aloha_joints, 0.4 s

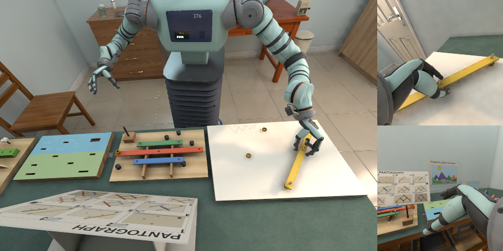R joints -33 42 20 144 40 -29 74, 358 -327 958, 61 55 -57, 79 -50 37, 81, tips 13 -10 103, 18 89 104, 3 90 105. L joints 9 51 -1 108 42 -82 116, 505 446 842, 43 -23 -87, -47 -88 0, 14, tips 12 -21 105, 13 -58 105, 5 -37 58. Torso joints 231. Base. Camera 887 139 1380, -64 -15 -75, -16 99 -7
[0.157, 0.891, -0.021, 1.889, 0.740, -1.439, 2.024, 0.17, 0.012, -0.021, 0.105, 0.013, -0.058, 0.105, 0.005, -0.037, 0.058, -0.578, 0.740, 0.342, 2.510, 0.695, -0.506, 1.294, 1.00, 0.013, -0.010, 0.103, 0.018, 0.089, 0.104, 0.003, 0.090, 0.105, 0.231, 0.000, 0.000, 0.000]

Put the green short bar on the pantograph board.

[0.162, 0.900, -0.008, 1.906, 0.767, -1.469, 2.030, 0.18, 0.012, -0.020, 0.105, 0.013, -0.059, 0.105, 0.005, -0.037, 0.063, -0.578, 0.740, 0.342, 2.510, 0.695, -0.506, 1.294, 1.00, 0.013, -0.010, 0.103, 0.018, 0.089, 0.104, 0.003, 0.090, 0.105, 0.231, 0.000, 0.000, -0.001]
